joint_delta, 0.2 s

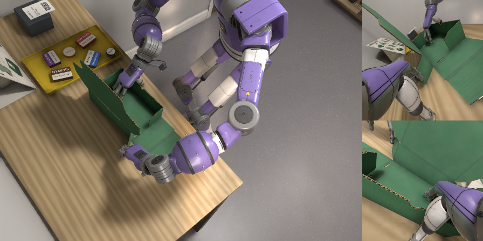R joints 63 17 -63 111 11 -89 55, 451 38 19, -2 0 -100, 97 23 -2, 96, tips 15 -13 123, 22 105 124, 4 103 126, -12 107 122. L joints 93 56 -80 58 129 -63 -95, 560 339 43, 13 -7 -99, -22 97 -10, 81, tips 16 2 124, 21 -93 126, 2 -95 125, -12 -96 121. Torso joints 407. Base. Camera 758 765 1201, -32 -39 -87, -88 45 13

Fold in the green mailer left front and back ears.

R499497502485521498493500t500500500i500500499m501493502 L490530503534505477519501t500500500i500497499m503499500r500500500 B500500500
